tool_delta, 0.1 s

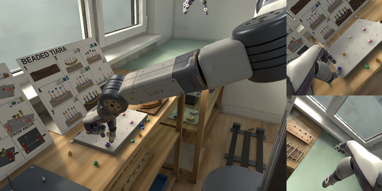R 280 119 1259, 0 100 0, -89 0 45, 96, tips 15 -12 123, 21 106 124, 4 106 125, -13 107 122, -28 104 102. L -117 415 563, 7 99 8, 75 0 -67, 13, tips 15 -28 125, 15 -67 126, 6 -44 74, -10 -40 66, -21 -39 59. Base. Camera 475, 0 44 90, 100 1 0

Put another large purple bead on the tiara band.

R500500500 L499500508500500500499t500501500i500500500m500500500r500500500l501500500 B500500500
